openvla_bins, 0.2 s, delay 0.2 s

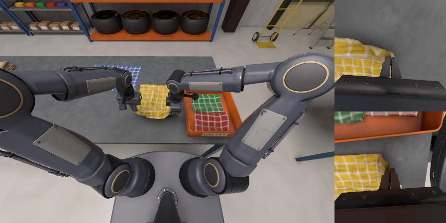R 39 2 619, 0 53 85, -2 85 -53, 2. L -186 -15 629, 0 53 85, -100 -7 3, 3. Base. Head 0 58. Camera 1452, 0 -53 -85

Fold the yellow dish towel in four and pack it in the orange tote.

128 121 127 128 128 128 0 127 121 126 128 115 106 0 128 128 128 128 128
